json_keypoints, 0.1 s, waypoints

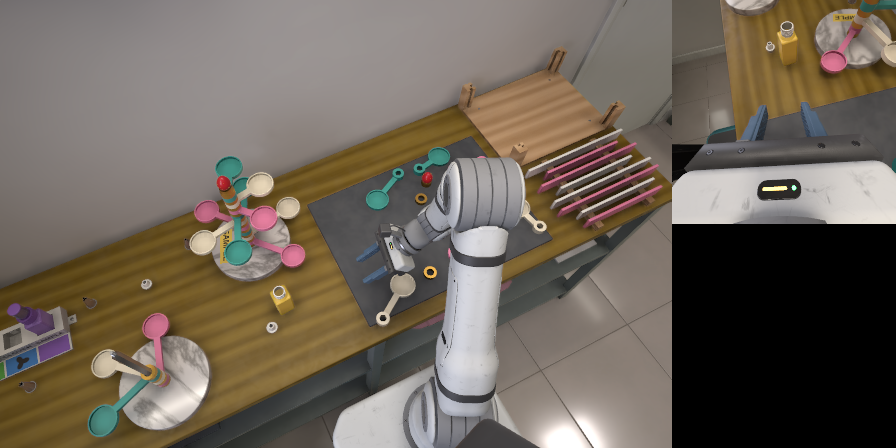R 437 -11 149, 13 70 -70, 98 -18 0, 47. Base. Camera 33 199 1193, 46 -17 -87, -42 -91 -5
{"arm": {"points": [421.0, -95.8, 232.7, 403.4, -5.4, 148.7, 469.6, -17.3, 149.0]}, "base": [0.0, 0.0, 0.000]}

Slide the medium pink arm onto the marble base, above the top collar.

{"arm": {"points": [422.7, -131.9, 227.2, 404.6, -42.0, 142.9, 470.9, -53.4, 143.3]}, "base": [0.3, 0.0, 0.000]}
